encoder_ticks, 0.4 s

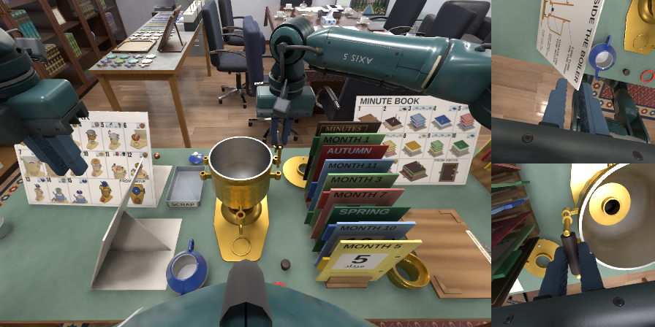R joints 97 21 -94 80 -83 90 58, 519 -77 286, 1 0 -100, -1 100 0, 15. L joints 101 65 -75 125 -71 108 -117, 339 257 380, 1 0 -100, 0 -100 0, 16. Torso joints 480. Base. Head 0 45. Camera 111 0 611, 71 0 -70, 0 -100 0
3156,2290,979,2958,1100,3067,2709,15,3201,2792,1199,3468,1240,3272,719,16,480,0,0,2048,2049,2557

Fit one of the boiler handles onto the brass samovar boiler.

3154,2291,977,2956,1098,3067,2706,0,3201,2791,1199,3468,1240,3272,719,16,480,0,0,2048,2049,2557
